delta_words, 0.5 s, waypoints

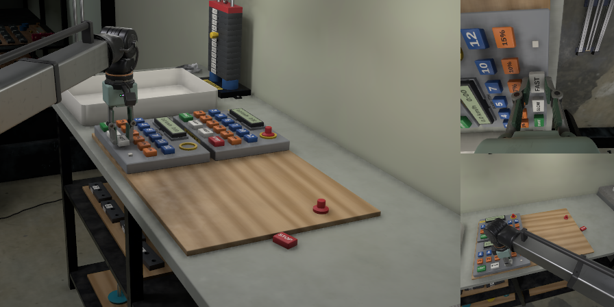R -247 551 1518, 0 100 0, -90 0 -43, 26. Base. Camera 618, 1 36 93, 100 -3 0

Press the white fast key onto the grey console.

R down 17 away 1 tipaway 0 close 26 B500500500
